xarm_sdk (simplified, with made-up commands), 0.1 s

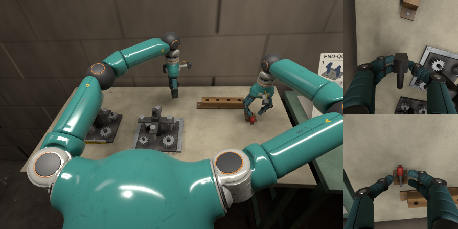R 487 -399 919, 1 5 -100, 2 100 5, 31, tips 0 -24 146, 12 24 147, -12 24 147. L 592 -51 962, 2 1 -100, -98 -18 -2, 24, tips 0 21 145, 12 -20 146, -12 -20 146. Base. Camera -199 -137 1571, 71 10 -70, 7 -100 -7
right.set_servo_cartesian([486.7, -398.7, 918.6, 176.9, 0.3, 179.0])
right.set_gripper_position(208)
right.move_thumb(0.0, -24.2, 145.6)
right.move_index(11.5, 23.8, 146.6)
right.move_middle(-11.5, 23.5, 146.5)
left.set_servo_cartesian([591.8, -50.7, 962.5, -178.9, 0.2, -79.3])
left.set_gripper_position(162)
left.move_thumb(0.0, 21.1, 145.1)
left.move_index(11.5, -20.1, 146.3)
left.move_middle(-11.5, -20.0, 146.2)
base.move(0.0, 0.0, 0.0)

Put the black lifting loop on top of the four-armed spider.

right.set_servo_cartesian([486.6, -398.6, 918.5, 176.8, 0.3, 179.1])
right.set_gripper_position(209)
right.move_thumb(0.0, -25.0, 145.5)
right.move_index(11.5, 23.7, 146.6)
right.move_middle(-11.5, 23.4, 146.5)
left.set_servo_cartesian([561.0, -40.5, 1005.8, -178.9, 0.2, -81.8])
left.set_gripper_position(63)
left.move_thumb(0.0, -2.6, 134.5)
left.move_index(11.5, -1.8, 139.5)
left.move_middle(-11.5, -2.7, 139.5)
